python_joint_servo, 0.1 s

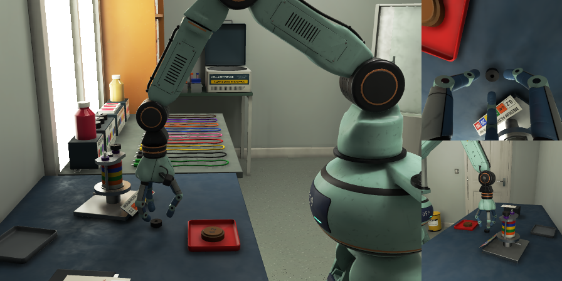R joints 4 46 102 -1 28 3, 498 -37 42, 0 -1 -100, 99 -12 0, 50, tips 0 -33 147, 29 16 146, -28 16 146. Torso joints 319. Base. Camera 416 1029 516, -5 -96 -26, -100 5 0
arm.servo_j([0.067, 0.795, 1.787, -0.009, 0.483, 0.059])
arm.gripper.move(0.050)
arm.move_thumb(0.000, -0.033, 0.147)
arm.move_index(0.029, 0.016, 0.146)
arm.move_middle(-0.028, 0.016, 0.146)
torso.move(0.319)
base.move(0.000, 0.000, 0.000)

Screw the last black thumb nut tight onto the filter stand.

arm.servo_j([0.067, 0.803, 1.781, -0.009, 0.481, 0.060])
arm.gripper.move(0.044)
arm.move_thumb(0.000, -0.028, 0.147)
arm.move_index(0.025, 0.014, 0.146)
arm.move_middle(-0.024, 0.014, 0.146)
